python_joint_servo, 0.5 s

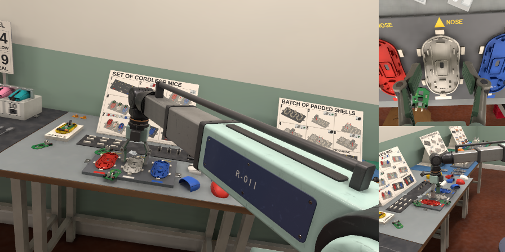R joints 58 87 137 133 0 -87 32, 439 -615 832, 0 0 -100, -100 0 0, 66. Torso joints 613. Camera 290 207 1275, -2 -94 -33, -99 -3 16
arm.servo_j([1.006, 1.511, 0.137, 0.133, 0.000, -1.512, 0.560])
arm.gripper.move(0.066)
torso.move(0.613)

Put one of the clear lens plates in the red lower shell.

arm.servo_j([0.998, 1.540, 0.145, 0.141, -0.121, -1.355, 0.866])
arm.gripper.move(0.019)
